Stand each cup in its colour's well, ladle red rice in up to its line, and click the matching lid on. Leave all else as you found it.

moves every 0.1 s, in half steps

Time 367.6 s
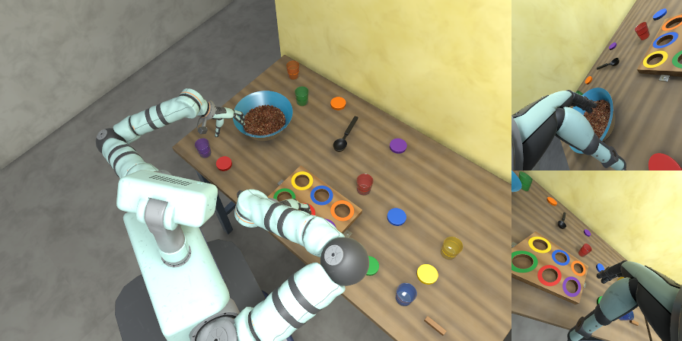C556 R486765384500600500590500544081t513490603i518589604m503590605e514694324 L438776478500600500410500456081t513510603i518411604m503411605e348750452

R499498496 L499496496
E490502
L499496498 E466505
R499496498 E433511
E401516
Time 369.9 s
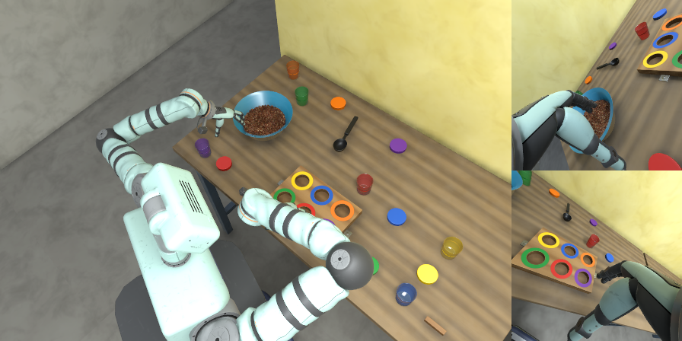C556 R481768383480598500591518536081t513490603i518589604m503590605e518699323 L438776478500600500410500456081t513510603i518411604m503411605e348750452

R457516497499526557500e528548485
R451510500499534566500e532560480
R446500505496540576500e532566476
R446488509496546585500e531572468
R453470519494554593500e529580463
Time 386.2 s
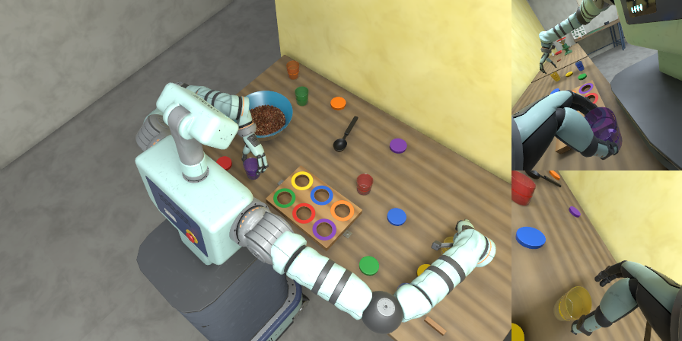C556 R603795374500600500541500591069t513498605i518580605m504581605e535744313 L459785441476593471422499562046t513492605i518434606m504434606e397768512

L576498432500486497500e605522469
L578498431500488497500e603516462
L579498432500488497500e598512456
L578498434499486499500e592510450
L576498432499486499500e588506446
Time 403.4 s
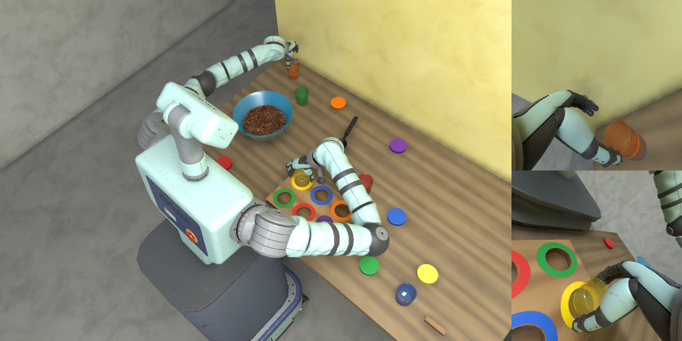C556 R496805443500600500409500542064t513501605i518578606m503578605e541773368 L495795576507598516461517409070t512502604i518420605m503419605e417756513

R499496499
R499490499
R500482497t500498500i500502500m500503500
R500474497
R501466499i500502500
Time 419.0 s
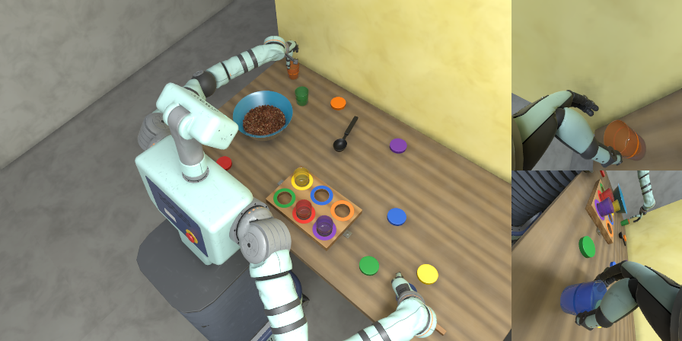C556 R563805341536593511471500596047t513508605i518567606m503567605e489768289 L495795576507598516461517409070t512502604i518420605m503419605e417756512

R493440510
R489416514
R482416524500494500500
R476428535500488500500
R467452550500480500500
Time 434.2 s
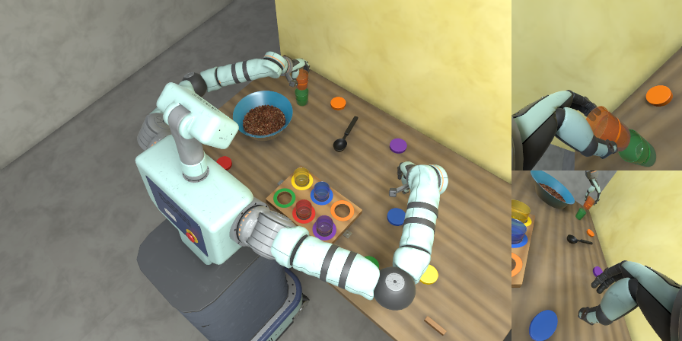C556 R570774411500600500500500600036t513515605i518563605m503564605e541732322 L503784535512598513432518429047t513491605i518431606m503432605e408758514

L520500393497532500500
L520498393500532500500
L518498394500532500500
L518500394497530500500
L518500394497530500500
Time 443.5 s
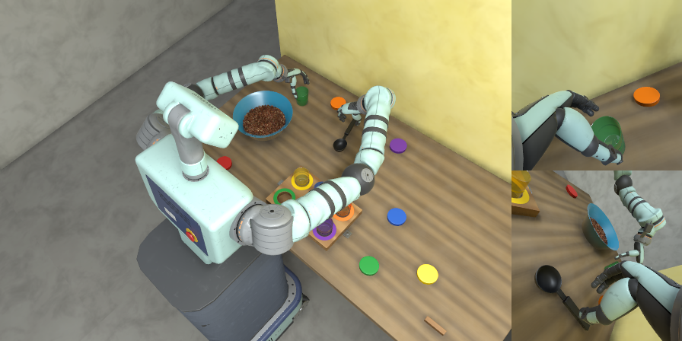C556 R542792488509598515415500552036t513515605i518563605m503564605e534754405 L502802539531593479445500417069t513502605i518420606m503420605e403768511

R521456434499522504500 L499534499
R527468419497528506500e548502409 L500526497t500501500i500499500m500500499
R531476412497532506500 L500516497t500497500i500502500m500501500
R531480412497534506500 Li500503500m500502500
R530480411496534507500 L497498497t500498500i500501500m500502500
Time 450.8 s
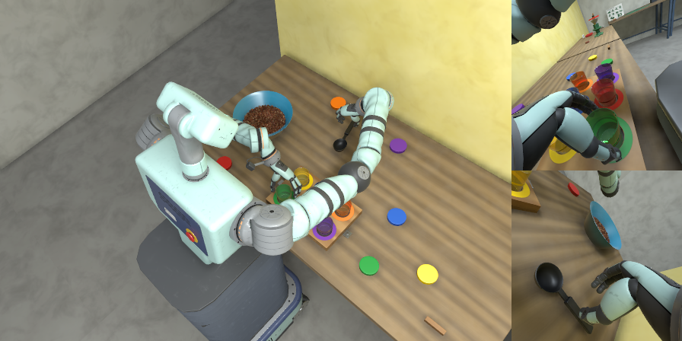C556 R541799491508598516413500549036t513515605i518563605m503564605e531755408 L481804428488593465405500532065t513499605i518422605m503422606e411784498

R496530507 L499464501
R499512501 L494450511
L489438525501498499500
L480444548506498497500
L473458569510496499500e458456540
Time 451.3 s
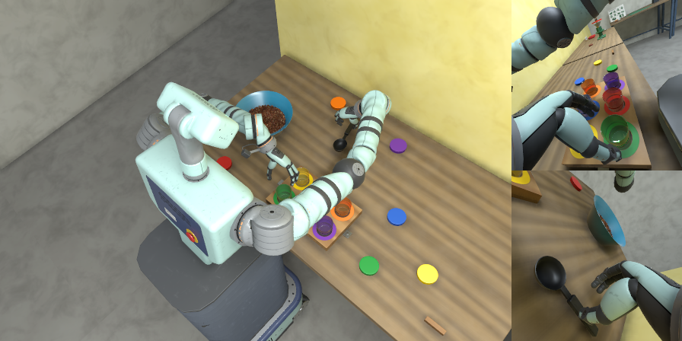C556 R540803493509598516413500549036t513515605i518563605m503564605e529755411 L479791435489594467405500531065t513499605i518422605m503422606e411774506

L467472583513496499500
L466480591514496497500
L465484595513494496500
L465484595514494497500e417466518
L466484593514496497500
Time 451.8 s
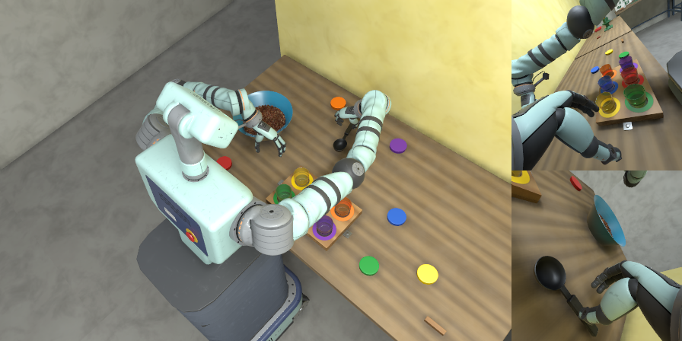C556 R540803493509598516413500549036t513515605i518563605m503564605e529755411 L470785460494597478404500526065t513499605i518422605m503422606e390763514

L466484593514496497500
R499498496 L466486593514494497500
L466484593514494497500
L466484593514494497500e439470493
L466484593516494499500e445474490
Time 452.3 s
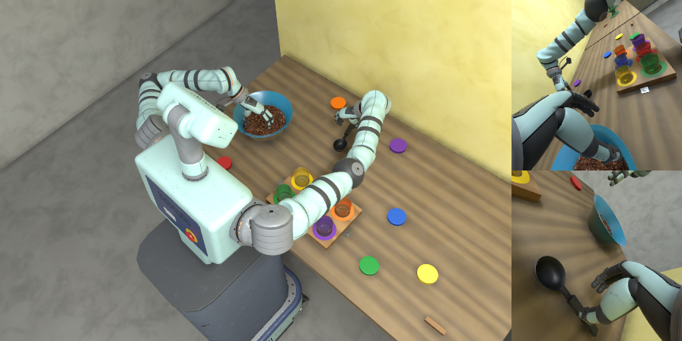C556 R540803493509598516413500549036t513515605i518563605m503564605e529755411 L461782487498599490402500522065t513499605i518422605m503422606e370753514

L467484589514494497500e455474489
L470484581513496499500e462478490
L476490561510496499500
L486492540507496499500
L494494517
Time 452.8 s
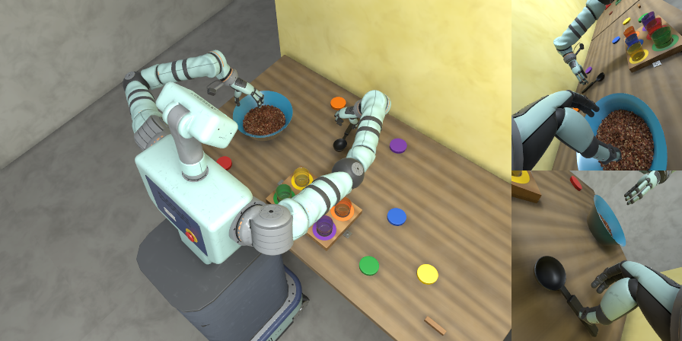C556 R540803493509598516413500549036t513515605i518563605m503564605e529755411 L454779507500600499402501517065t513499605i518422605m503422606e359748511

L499496501
hold
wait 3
R499496493 L501496493
R500496492
hold
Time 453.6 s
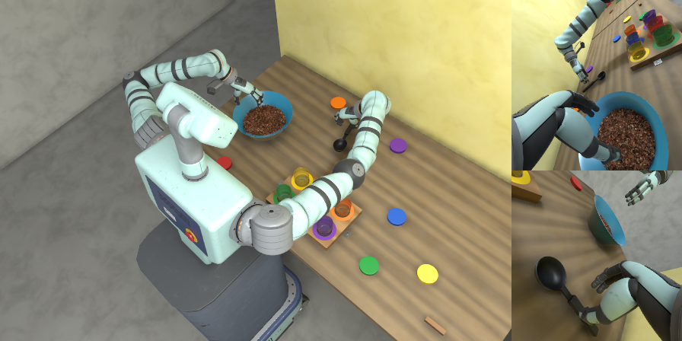C556 R540803493509598516413500549036t513515605i518563605m503564605e529756410 L454779507500600500401500517065t513499605i518422605m503422606e359747511

hold
L500498497
hold
R499502496
R500510497
R500522497
R497530497t500503499i500498500m500499500
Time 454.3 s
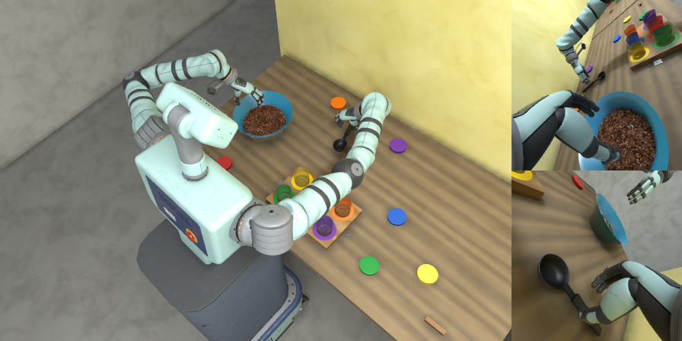C556 R541806493509598516413500549036t513515605i518563605m503564605e528756411 L454779507500600500401500517065t513499605i518422605m503422606e359748511

R497532497i500499500m500500501
R499530496t500507499i500497500m500499500
R499522496t500499500i500501500m500500501
R499514496t500503500i500498500m500498500
Rt500498501i500499500
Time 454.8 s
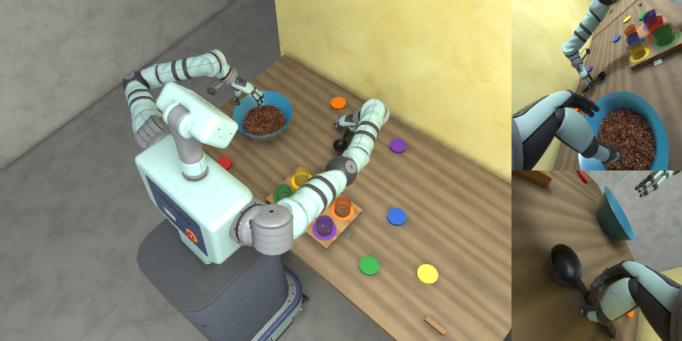C556 R541814493509598516413500549031t513519604i518562605m503563606e524757414 L454779507500600500401500517065t513499605i518422605m503422606e359748511

R497498494t500501500
Rt500499500m500499500
Rt500502500i500499500m500498500
Rt500504500i500496500m500495500
Rm500495500
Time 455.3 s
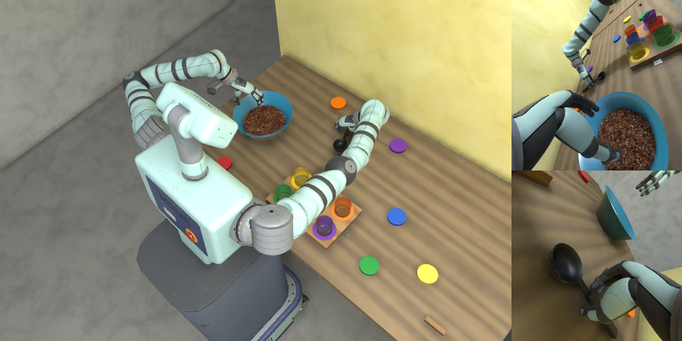C556 R541815493509598516413500549026t513520604i518559605m503559605e524758414 L454779507500600500401500517065t513499605i518422605m503422606e359748511

Rt500504500i500496500m500495500
Rt500503500i500496500m500495500
Rt500503500i500496500m500495500
Rt500503500i500496500m500495500
Rt500503500i500496500m500495500
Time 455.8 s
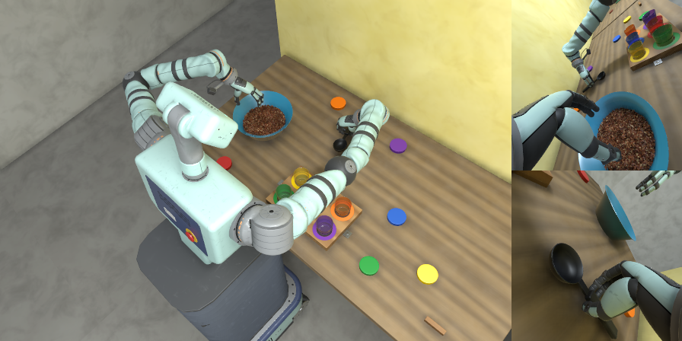C556 R541815493509598516413500549015t513525604i518553605m503552606e524758414 L454779507500600500401500517065t513499605i518422605m503422606e359748511

Rt499499500i500496500m500499500
Ri500495500
Rt500504499i500499500m500498499
Rt501510498i500498499m500496499
hold
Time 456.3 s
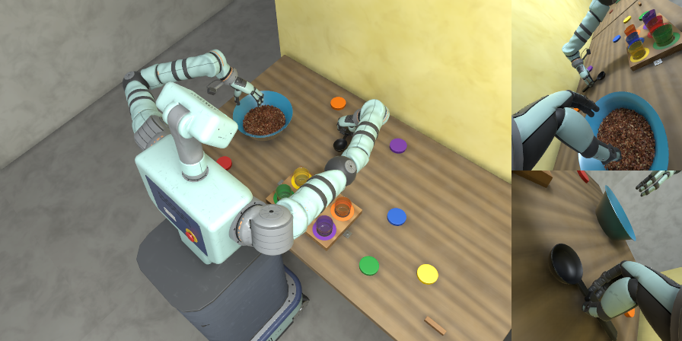C556 R541815493509598516413500549013t513525604i518551606m503550606e524758414 L454779507500600500401500517065t513499605i518422605m503422606e359748511

R499486496i500497498
R499472496t500507498m500496498
R499450493i499495498
R499432493i499496499
R500422494
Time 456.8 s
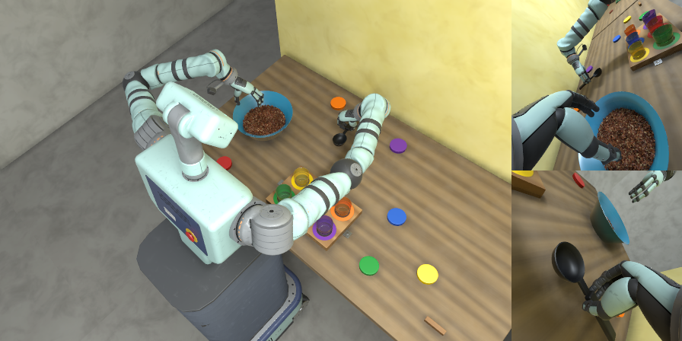C556 R541805493509598516413500549012t513526604i517551605m503550605e528757411 L454779507500600500401500517065t513499605i518422605m503422606e359748511

R500418494500502500500
R499426484501508501500e531478475
R500436472501514501500e540488455
R503450455500522500500e545500438
R504462442499528501500
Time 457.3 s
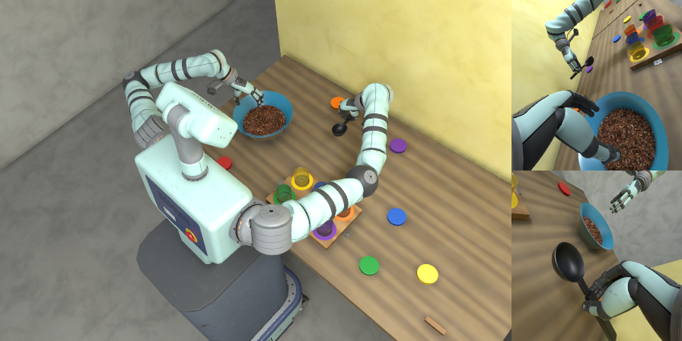C556 R541787487512598515419501558012t513526604i517551605m503550605e538753400 L454779507500600500402500517065t513499605i518422605m503422606e359748511

R504468436500530503500
R503472438501530501500
R503480452500522500500
R501486467499514501500
R501492484500508503500
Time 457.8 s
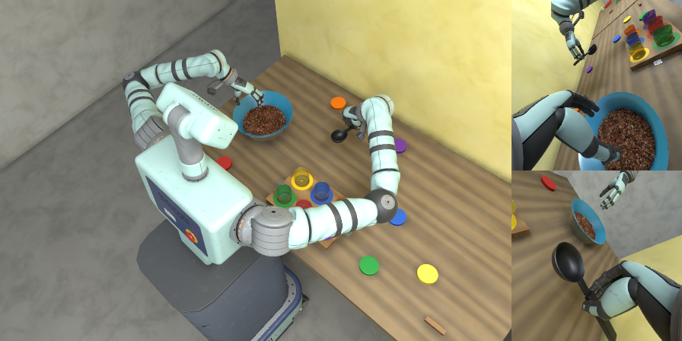C556 R542781474514598512434500575012t513526604i517551605m503550605e546753382 L454779507500600500401500517065t513499605i518422605m503422606e359748511

R500496494
hold
hold
hold
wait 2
R500498500
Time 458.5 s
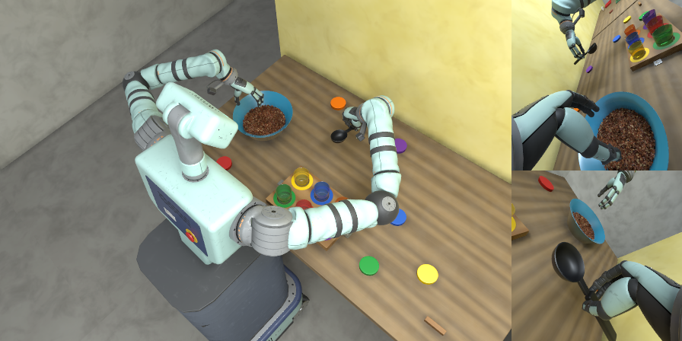C556 R542781474514598512435500576012t513526604i517551605m503550605e546753381 L454779507500600500401500517065t513499605i518422605m503422606e359748511

hold
hold
hold
R499492496 L500492497e503482503
R499478496e496478501 L499478496e497448503
R499464496501500499500e492464503 L497464497e496428499
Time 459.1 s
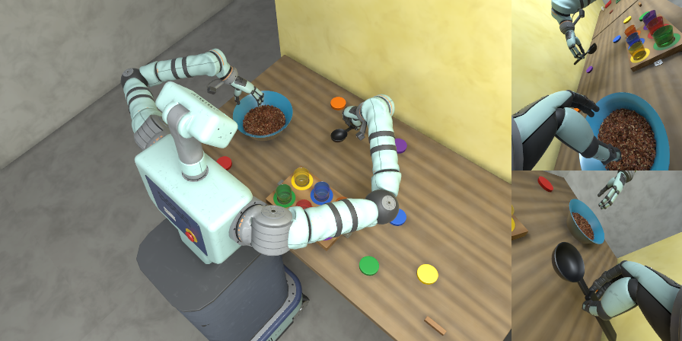C556 R542779474514598512435500576012t513526604i517551605m503550605e546751381 L454777507500600500401500517065t513499605i518422605m503422606e359742511

R499462496e487462504 L497462497501500499500e497434497
R499476496500500500500e489476506 L497476497e501454499
R501494499 Le503480500
R501502501t499507498 L501500501499500501500
hold
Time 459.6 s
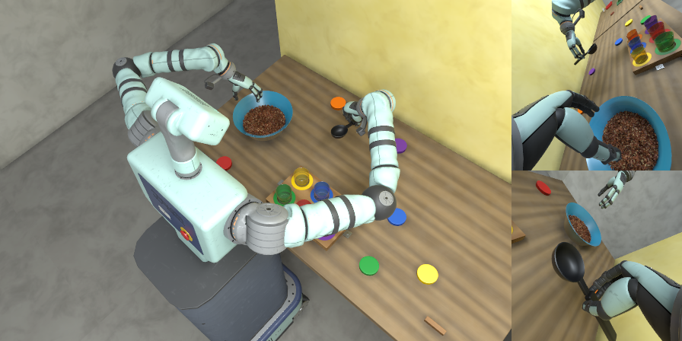C556 R542775474514598512435500576012t513526604i517551605m503550605e544745382 L454772507500600500402500517065t513499605i518422605m503422606e358731511

hold
hold
B499499500
B492495498
B481489494
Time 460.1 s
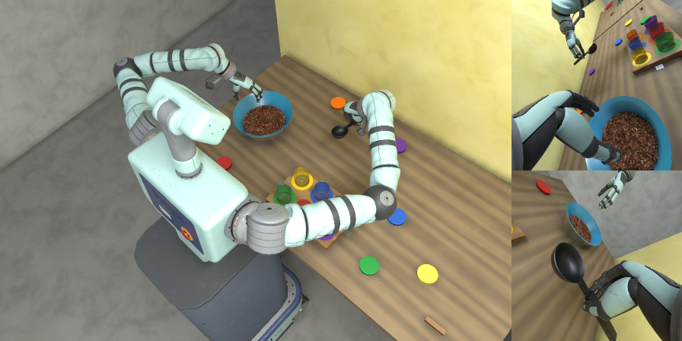C556 R542775473514598512435500576012t513526604i517551605m503550605e544745380 L454773507500600499402500518065t513499605i518422605m503422606e358731509

R497494489500500500500 B469482491
B459476489
L497490486503500500500 B452471487
B449469486
B448469486
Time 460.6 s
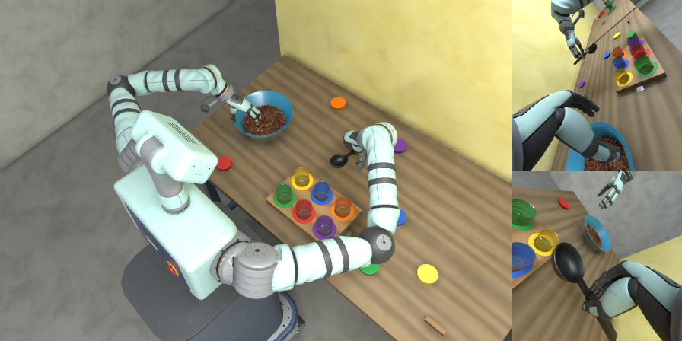C556 R538774440515598511439500579012t513526604i517551605m503550605e537745349 L452772478500600500402500522065t513499605i518422605m503422606e357731487

B451471486
B456474487
B465479490
B475485493
B486492496
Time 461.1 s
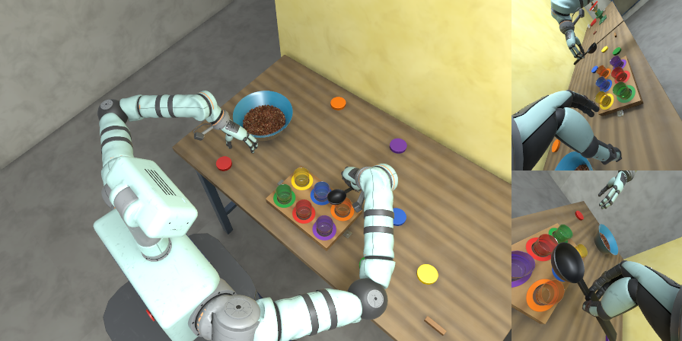C556 R534774411515598511442500582012t513526604i517551605m503550605e528745321 L450772452500600501403500526065t513499605i518422605m503422606e355732465

R501500508
hold
L499500504
hold
hold
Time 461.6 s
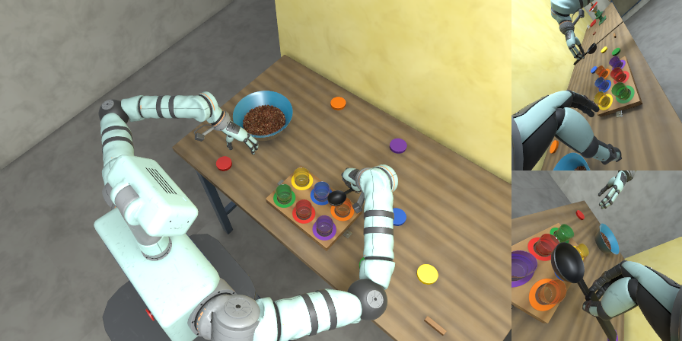C556 R534775411515598510442500582012t513526604i517551605m503550605e528745319 L450773453500600500404500526065t513499605i518422605m503422606e355731464

hold
hold
hold
hold
hold
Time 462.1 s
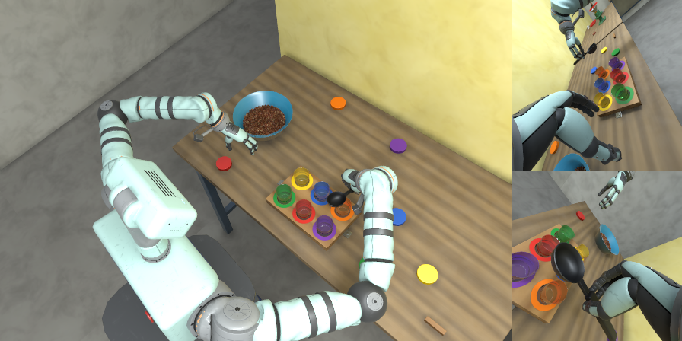C556 R534775411515598510442500582012t513526604i517551605m503550605e528745319 L450772452500600500404500526065t513499605i518422605m503422606e355731464

Lt504498501i500497499
Lt526483500i501488497m500492500
Lt544461489i502477491m500474496
Lt542441473i504466481m500464490
Lt516434461i504470480m500462482
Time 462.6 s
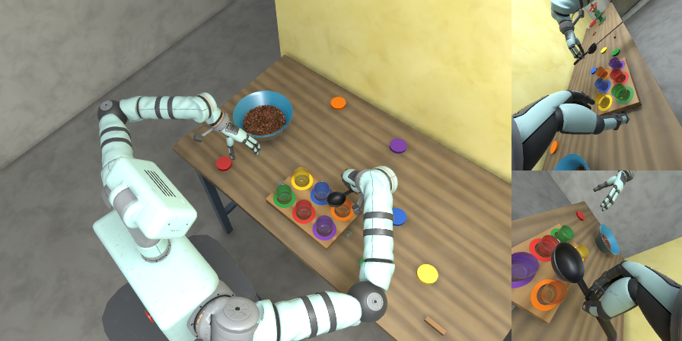C556 R534775410515598510442500582012t513526604i517551605m503550605e528745319 L449772452500600500404500526055t557466596i520399597m503398603e355731464

Lt491447466i502482486
Lt483469479i501493493m501487489
Lt488487491i500500499m501496496
Lt496497499i499514509m500506505
Lt502502502i498534512m500528514
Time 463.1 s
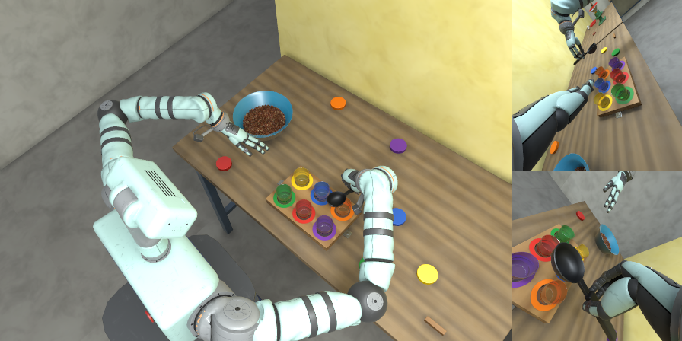C556 R534775411515598510442500582012t513526604i517551605m503550605e528745319 L449772452500600500404500526022t549414562i522385586m504374588e355731464

Lt505505504i498542505m500545510
Lt504505504i498535496m500543501
Lt503503502i499518495m500527495
Li500508497
Lt501501501m500506497
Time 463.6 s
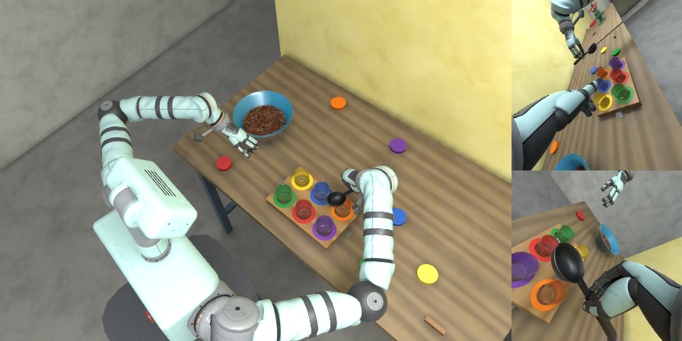C556 R534775411515598510442500582012t513526604i517551605m503550605e528745319 L449772452500600500404500526000t553419566i519431589m504426595e355731464

hold
R493498496500496500500 L506498492497500497500
R480500496501492498500 L520502485494500492500
R460502495503482497500 L543508473487502484500
R440502494505472497500 L567512460479502475500
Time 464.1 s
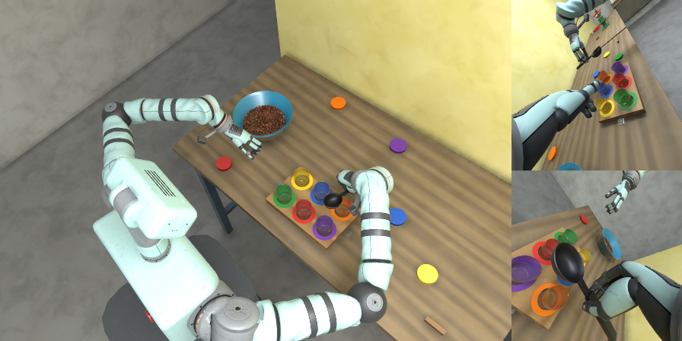C556 R529775410515598512437500577012t513526604i517551605m503550605e528746318 L455773449506600494404507527000t554419567i520432589m504430593e358736465

R424504494505466497500 L585516451474502468500
R417506493504462495500 L594518446471502466500
R417506493504460495500 L593516445473502467500
R415506492505460497500 L588514448477502471500
R415506492505460497500 L579510452485500477500
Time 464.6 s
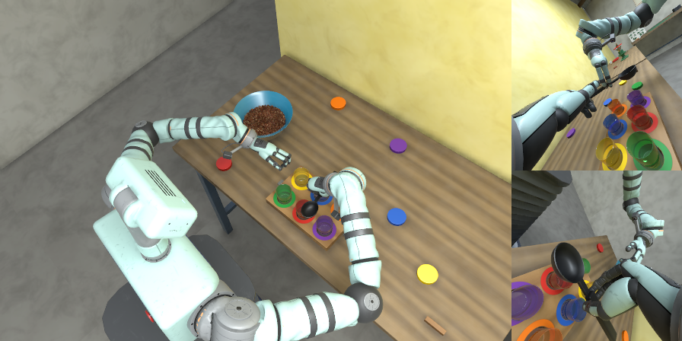C556 R507778410514597522414500550012t513526604i517551605m503550605e526751320 L480778435532590470411540523000t554419567i520432589m504430593e374759462

R420506493504462495500 L569504458490500487500
R434504495504468495500 L561498465
R454502496504478498500 L554498470500500497500
R473500495502488501500 L543496473
R488498495500494500500 L529496480
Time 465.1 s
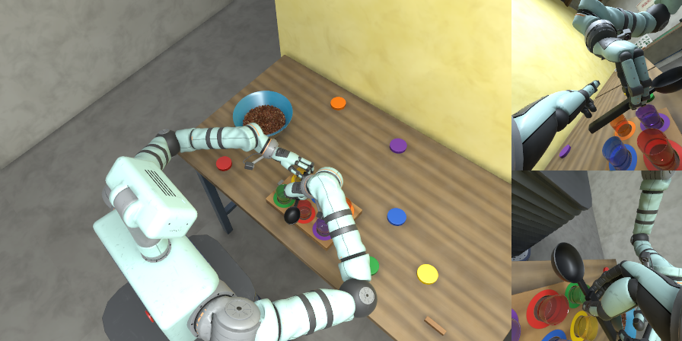C556 R492779409510595528404502527012t513526604i517551605m503550605e524754324 L496779425537586466414546522000t554419567i520433589m504430593e389765458

L516496490
L505496494
hold
hold
hold
hold
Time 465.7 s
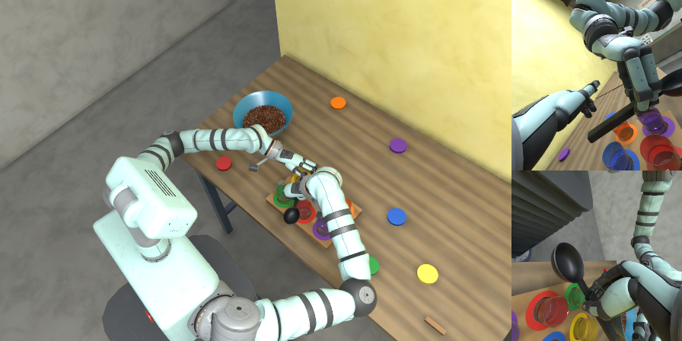C556 R492779409510595528404502526012t513526604i517551605m503550605e524754324 L499779424538586466414546521000t554419567i520433589m504430593e392765457

L497504497500498497500
L497512497498496496500
L497520495498496496500
L496528492498498496500
L498532490
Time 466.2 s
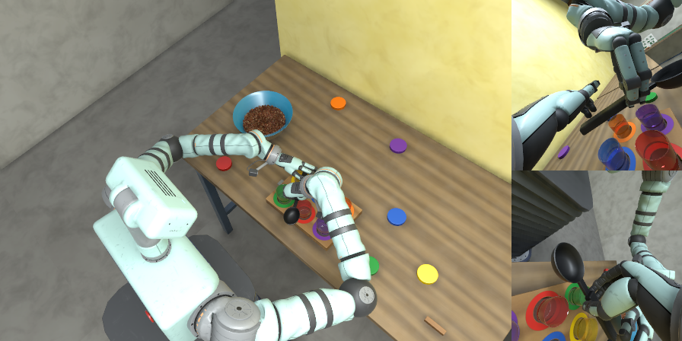C556 R492779409510595528404502526012t513526604i517551605m503550605e524754324 L498784424541585466415549519000t554419567i520433589m504430593e390770455

L496532492i499506496m500507497
L498524493m500506496
L498514496i500506496m500506496
L498504496i500505497m500506497
Lt499500500i500506497m500506496
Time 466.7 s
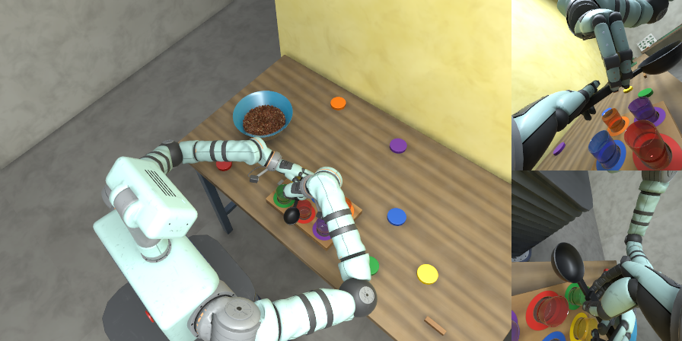C556 R492779409510595528404502526012t513526604i517551605m503550605e524754324 L498790422541584466415549519000t554419567i519440584m504437589e389773453

Lt500501500i500501500m500502499
Li500505496m500505496
Lt501500500i500508492m500509491
hold
Li500506492m500507491
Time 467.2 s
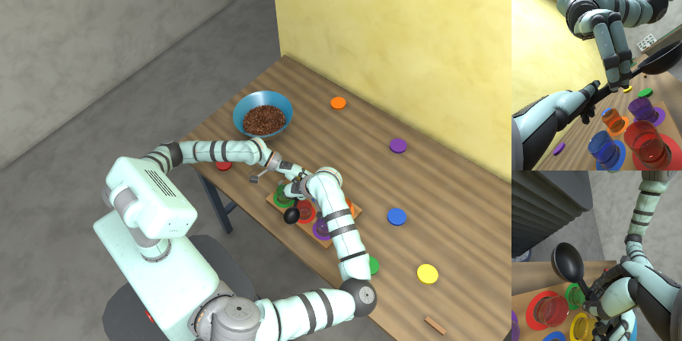C556 R492779409510595528404502526012t513526604i517551605m503550605e524754324 L498790422541584466415549519000t555420567i519449576m504448579e389773453

Li500501499m500501499
Li500501498m501501498
Lt499500500i500501498m501502498
Li500502497m500502497
L498498499i500502497m500502496
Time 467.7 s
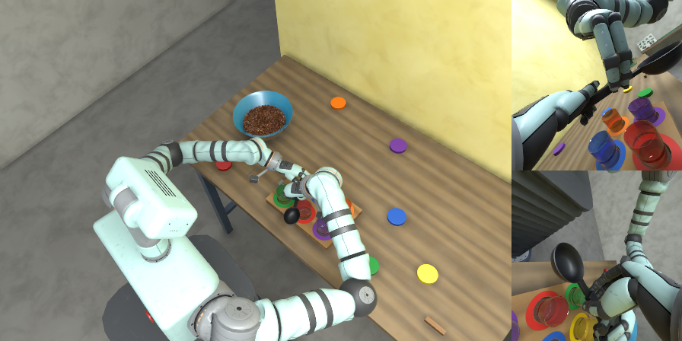C556 R492779409510595528404502526012t513526604i517551605m503550605e524754324 L498790422541584466415549519000t553419567i519452571m504452575e389773453

Lt499500500i500502497m500502497
Lt498499499
Lt497499499i500501498m500501497
Lt497498499i500501497m500502496
Lt496498499i500502496m500502495
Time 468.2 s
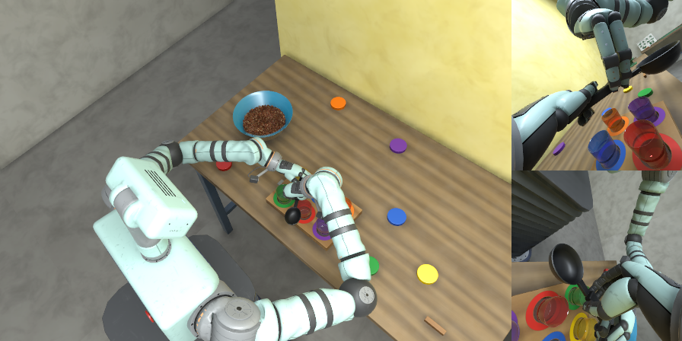C556 R492779409510595528404502526012t512526604i517551605m503550606e524754324 L498790422541584466415549519000t550418566i519454568m504454570e389773453

Lt496498499i500502496m500502496
Li500501496m500501495
Li500501496m500501496
Li500501496m500501496
Lt499500500i500501496m500501496
